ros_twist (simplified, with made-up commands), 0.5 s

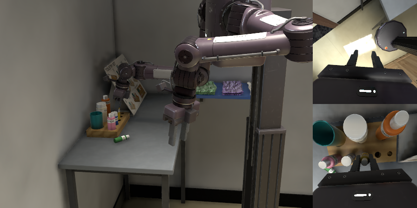R 519 -340 89, 25 -6 -97, -23 -97 0, 26. L 306 360 233, 11 -13 -98, -76 -65 0, 41. Base. Camera 440 1358 688, -7 -94 -32, -100 8 -2

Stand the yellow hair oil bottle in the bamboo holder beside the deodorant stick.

right_twist: {linear: {x: -0.001, y: 0.000, z: -0.015}, angular: {x: 0.00, y: 0.00, z: 0.00}}
right_gripper: {position: 0.019}
left_twist: {linear: {x: 0.000, y: 0.000, z: 0.000}, angular: {x: 0.00, y: 0.00, z: 0.00}}
left_gripper: {position: 0.041}
cmd_vel: {linear: {x: 0.000, y: 0.000}, angular: {z: 0.000}}
